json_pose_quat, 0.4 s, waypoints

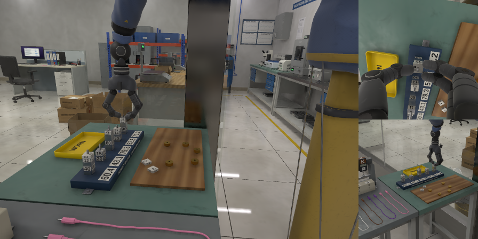R -261 -953 95, 0 -1 -100, 12 99 -1, 17, tips 0 -21 159, 15 18 160, -15 18 160. Base. Camera 629 -837 373, -94 12 -31, 12 99 3
{"arm": {"position": [-0.261, -0.953, 0.095], "rotation": [0.000, 0.060, 0.998, -0.003], "gripper": 0.017, "thumb": [0.000, -0.021, 0.159], "index": [0.015, 0.018, 0.160], "middle": [-0.015, 0.018, 0.160]}, "base": [0.000, 0.000, 0.000]}

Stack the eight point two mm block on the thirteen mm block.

{"arm": {"position": [-0.261, -0.953, 0.094], "rotation": [0.000, 0.066, 0.998, -0.003], "gripper": 0.016, "thumb": [0.000, -0.022, 0.158], "index": [0.015, 0.019, 0.160], "middle": [-0.015, 0.019, 0.160]}, "base": [0.000, 0.000, 0.001]}
